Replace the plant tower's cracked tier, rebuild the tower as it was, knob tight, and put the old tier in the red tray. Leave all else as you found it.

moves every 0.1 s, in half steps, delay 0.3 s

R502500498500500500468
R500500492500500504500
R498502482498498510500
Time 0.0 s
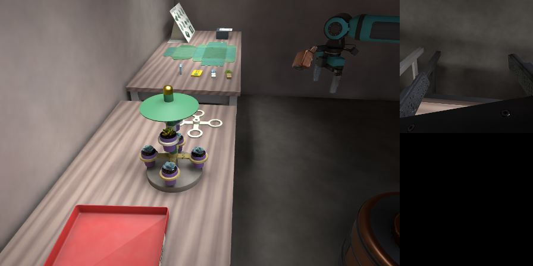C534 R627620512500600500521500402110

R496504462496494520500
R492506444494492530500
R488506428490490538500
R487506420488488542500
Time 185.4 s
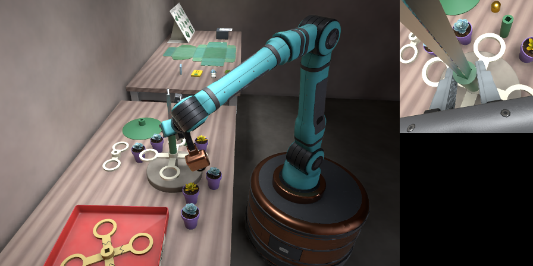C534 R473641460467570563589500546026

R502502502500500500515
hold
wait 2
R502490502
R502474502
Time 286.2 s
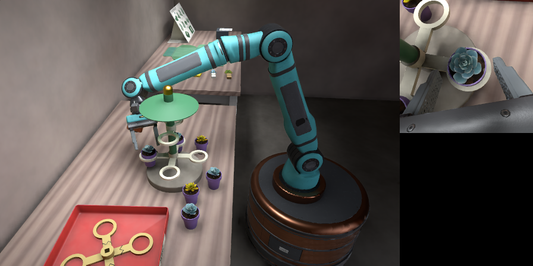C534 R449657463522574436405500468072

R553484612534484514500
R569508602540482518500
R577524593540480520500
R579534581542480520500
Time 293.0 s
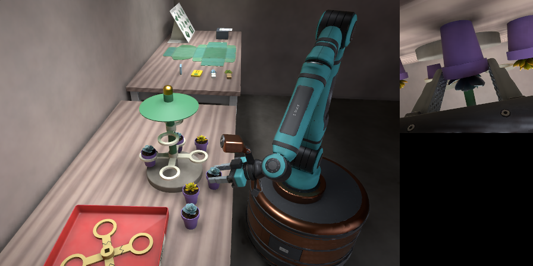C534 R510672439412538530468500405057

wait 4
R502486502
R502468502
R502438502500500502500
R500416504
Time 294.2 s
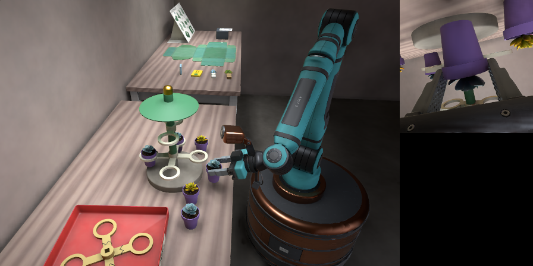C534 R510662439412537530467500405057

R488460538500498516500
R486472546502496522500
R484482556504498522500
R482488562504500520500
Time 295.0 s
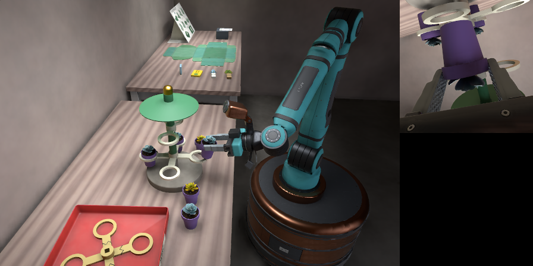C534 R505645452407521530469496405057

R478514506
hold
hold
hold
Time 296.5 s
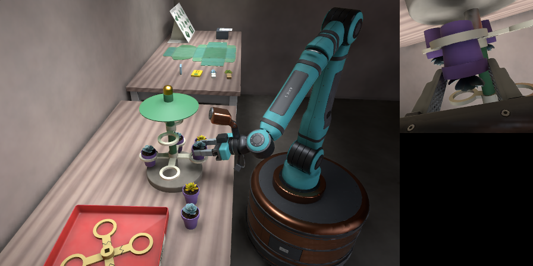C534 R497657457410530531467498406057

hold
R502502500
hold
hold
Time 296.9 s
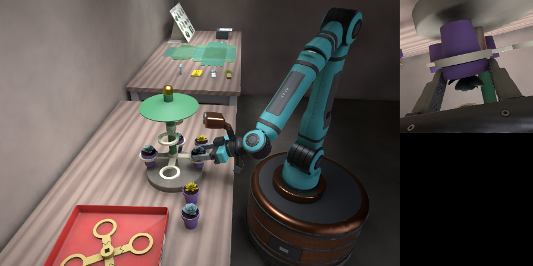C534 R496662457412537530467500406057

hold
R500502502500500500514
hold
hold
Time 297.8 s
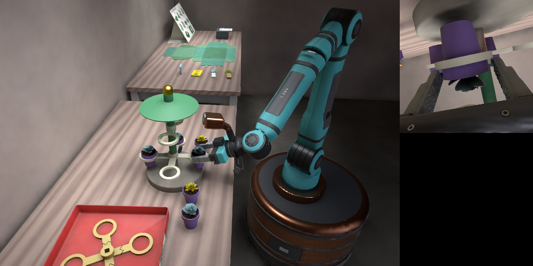C534 R496662457412538530467500406071

R572470474
R572470462500504500500
R558474448500512500506
R528484426500524498500
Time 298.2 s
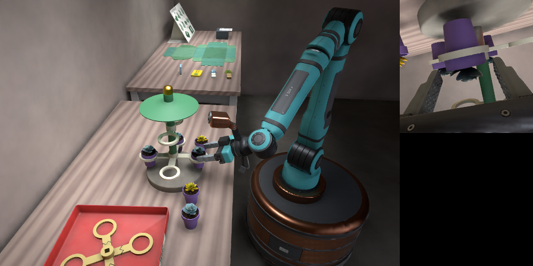C534 R502659455412537530467500406071

R505492406500534498500
R485500392500540500500
R477502386500544500500
R473502386500546500500
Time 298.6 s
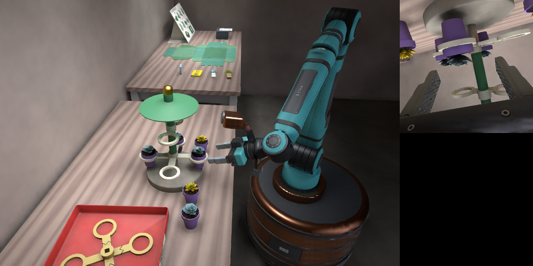C534 R511655445415538537459500409077

R473500386500546500500
R473502386502544500500
R473502386502544500500
R473508386502544500500
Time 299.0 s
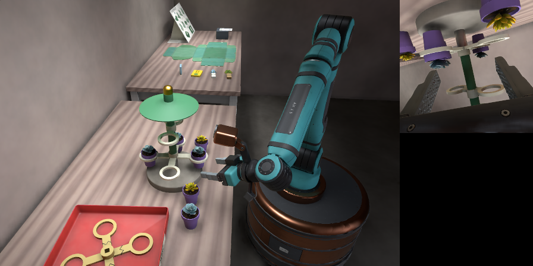C534 R507655425428538558437500422077

R475516386500544502500
R475528388500544502500
R477538392500542502500
R477544408500538500500
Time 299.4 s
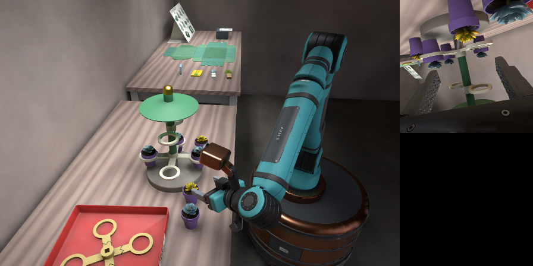C534 R502655405446538575419501442077

R478544426500534500500
R480538460500524500500
R484530488500516500500
hold
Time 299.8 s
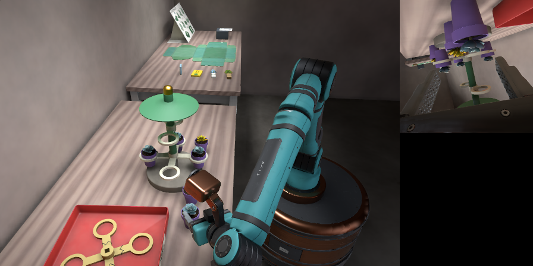C534 R497662386466538586407500464077

R498508506500502500500
hold
hold
hold
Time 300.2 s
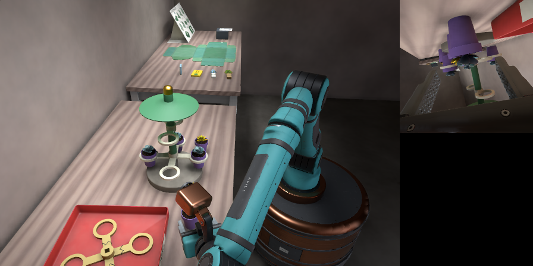C534 R495666383475538589404500473077

R496504516
R492512534502500500500
R484522558
R482528570
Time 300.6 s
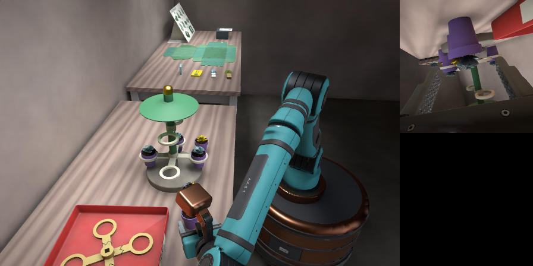C534 R495667383474538589404500472077

R482526564
R488518550
hold
R498504512
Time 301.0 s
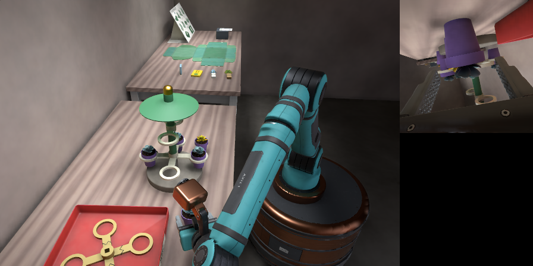C534 R492671393475537590404501473077

hold
R502502504500500500497
R502500502500500500496
R502500502498500500497
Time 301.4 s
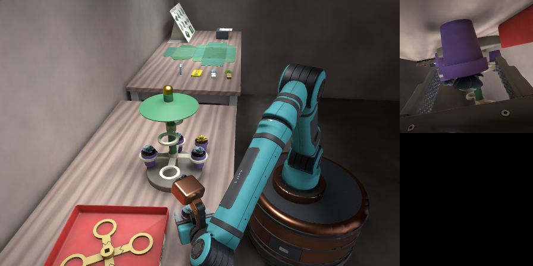C534 R491672397474537589404500472077

hold
R502500502500500500497
hold
R500500502500500500497
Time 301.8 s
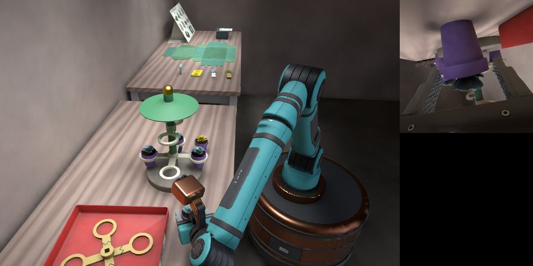C534 R491672397475537589404500472071

hold
R500500502500500500497
hold
R502500502500500500497
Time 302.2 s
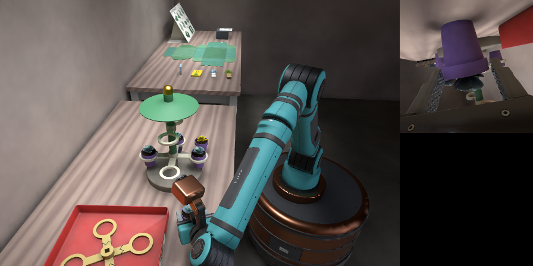C534 R491672397475537589404501472065

hold
R502500502500500500497
hold
hold
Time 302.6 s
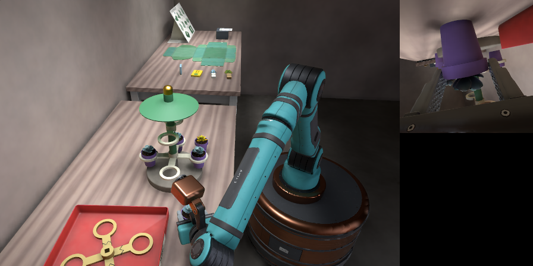C534 R491672397475537589404501472059

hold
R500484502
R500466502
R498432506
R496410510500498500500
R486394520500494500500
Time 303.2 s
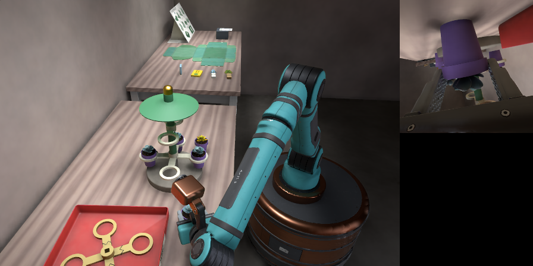C534 R491672397475537590404501472057

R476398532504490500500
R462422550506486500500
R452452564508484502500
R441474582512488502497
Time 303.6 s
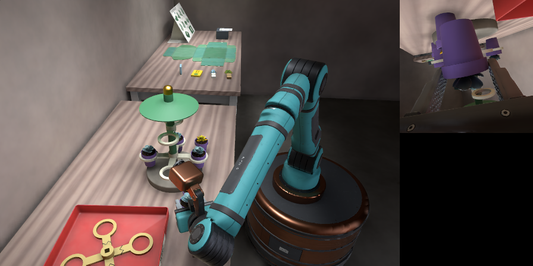C534 R490658398474537589404501471058

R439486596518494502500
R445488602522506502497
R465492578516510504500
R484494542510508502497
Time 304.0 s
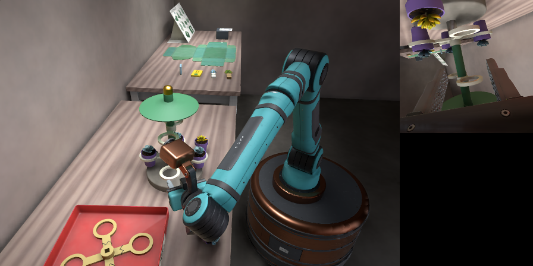C534 R482647408466533588407502464053

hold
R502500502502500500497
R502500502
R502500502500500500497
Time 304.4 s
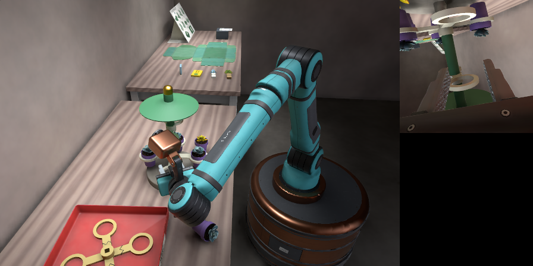C534 R474646422469523592406505467047

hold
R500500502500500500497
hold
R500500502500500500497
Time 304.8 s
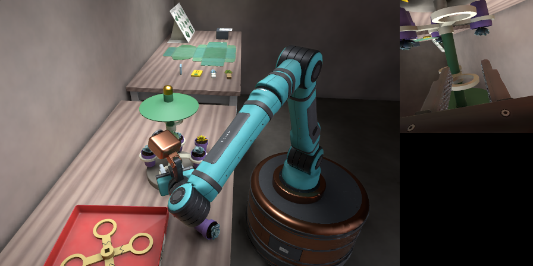C534 R474646422469522593406505468041

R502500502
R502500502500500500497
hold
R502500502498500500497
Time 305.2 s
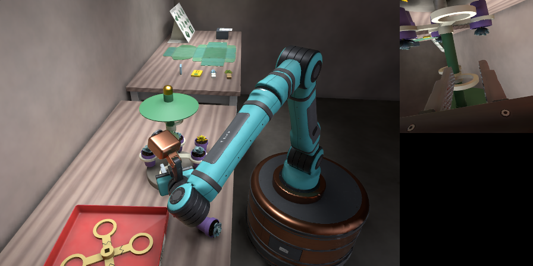C534 R474646422470522593406505468035

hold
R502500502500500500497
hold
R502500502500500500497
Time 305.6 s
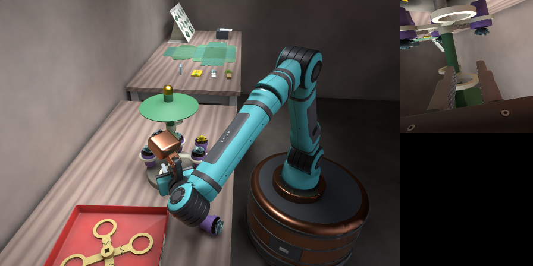C534 R474646422470522593406505468029

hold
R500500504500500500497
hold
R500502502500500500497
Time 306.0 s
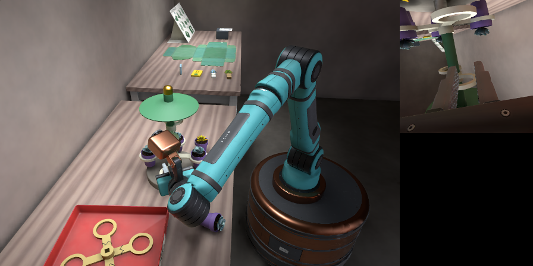C534 R474646422470522593406506468023

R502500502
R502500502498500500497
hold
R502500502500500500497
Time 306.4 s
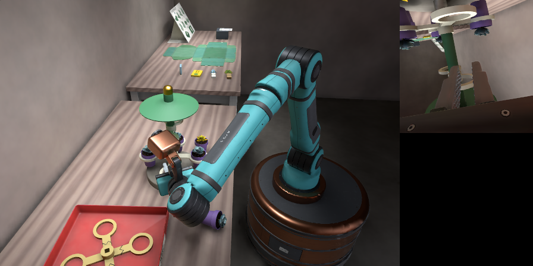C534 R474646422470522593406506468017

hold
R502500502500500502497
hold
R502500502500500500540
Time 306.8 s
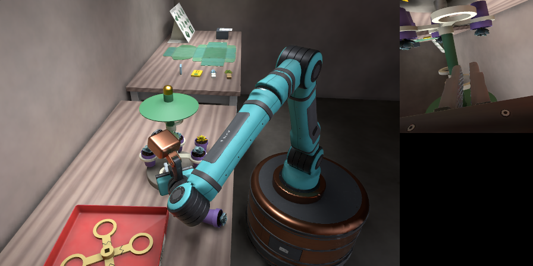C534 R474646422470523592406505468011

R506502498498498498540
R514506490496494496540
R528512482490486496535
R540518476486480492500
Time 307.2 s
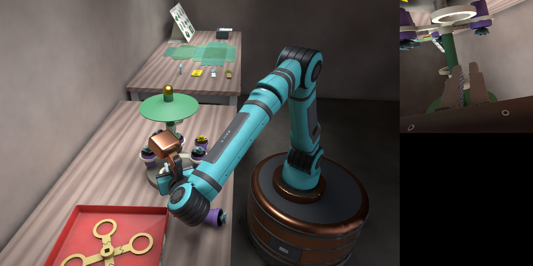C534 R474646422470523592406505468021

R552524470480472490500
R560528466476468486500
R564530462474466486500
R568532460474466484500
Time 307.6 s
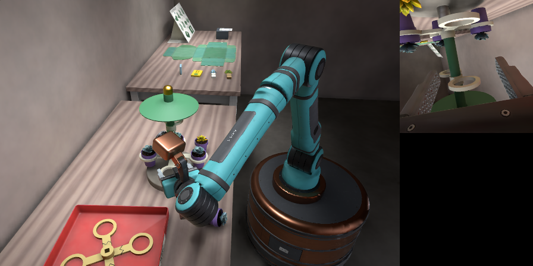C534 R478647419464528589408506461077

R568534460476466484500
R568532460476466482500
R568532460476466482500
R568530460476466480500
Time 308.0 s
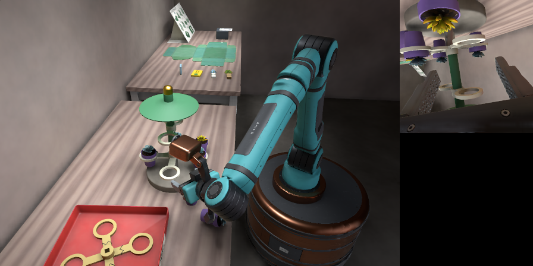C534 R489652412451543576418507443077

R570532460478466480500
R570530460478468480500
R570530460478468480500
R570530460478468478500
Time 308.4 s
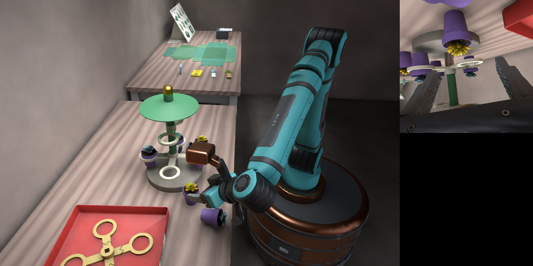C534 R500658405442557558432506427077

R568528462480470478500
R560528466482474480500
R546522476486480484500
R532518484490486490500
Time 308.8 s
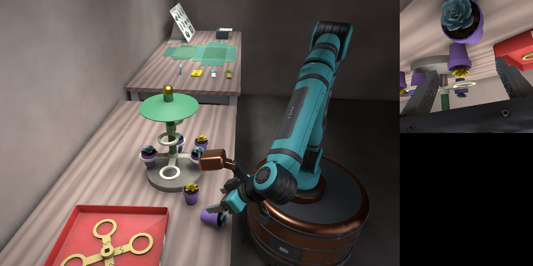C534 R512663398441571539448503414077

R518512492494492494500
R508506498
hold
hold
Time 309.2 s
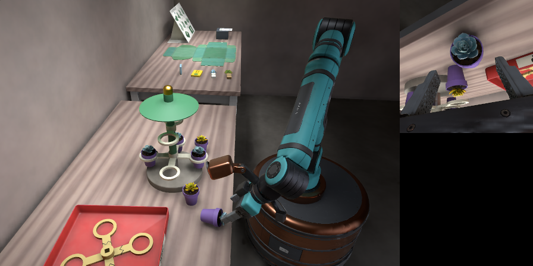C534 R521667393444579524461500408077

R494514506500498500500
R484530510500496500500
R470550516
R460560520
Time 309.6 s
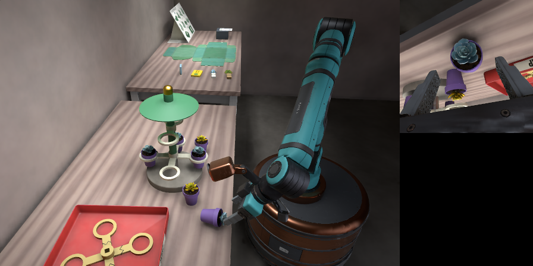C534 R522668392445580522462500407077

R464556518
R472544514
R486522508
hold
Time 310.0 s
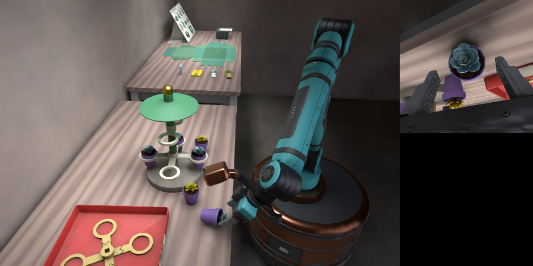C534 R517675394444580522464500407077

hold
R502500502500500500497
hold
hold
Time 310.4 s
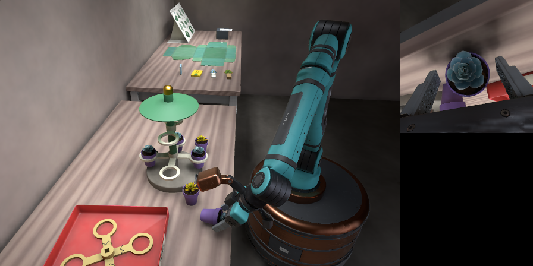C534 R514681396444580522464500407077

R502500502500500500497
hold
R500500502500500500497
hold
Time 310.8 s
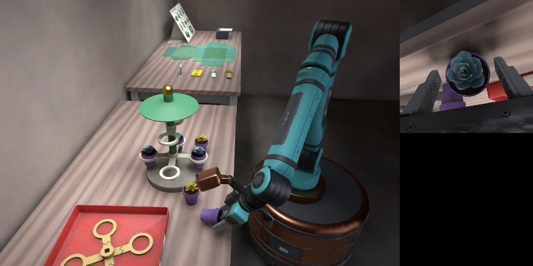C534 R514681396444580522464500407071

R500500502500500502497
hold
R502500502500500500497
hold
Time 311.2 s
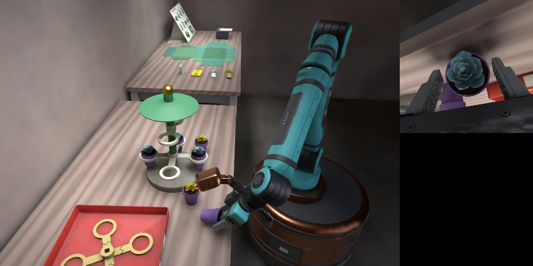C534 R514681396444580522464500407065

R502500502500500500497
hold
R502500502500500500497
hold
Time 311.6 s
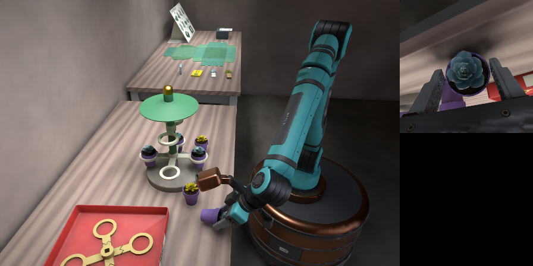C534 R514681396444580522464500407059

R500500502498500500497
hold
hold
R502500502500500500500
